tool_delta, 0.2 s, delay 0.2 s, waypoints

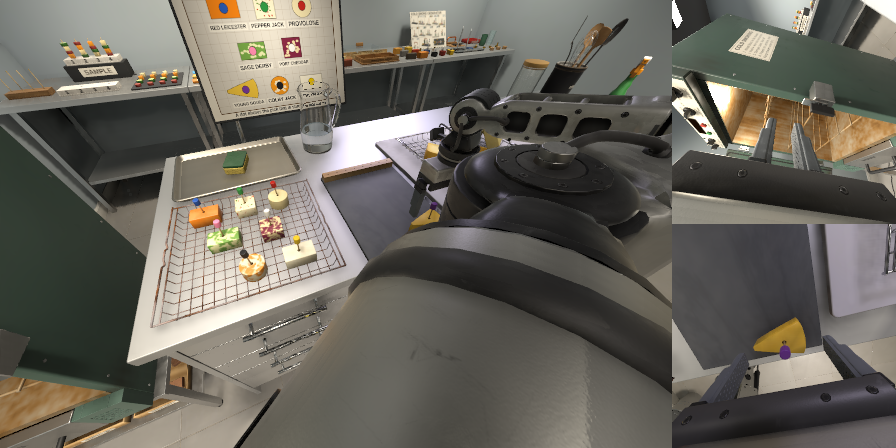R 231 359 387, 0 100 0, 93 0 36, 101. L -416 304 -39, -80 0 60, 0 100 0, 22. Base. Head -54 48. Camera 445, 0 74 67, 100 0 0

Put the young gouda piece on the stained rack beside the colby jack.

R498492522500500501500 L501500501500500500500 B500500500
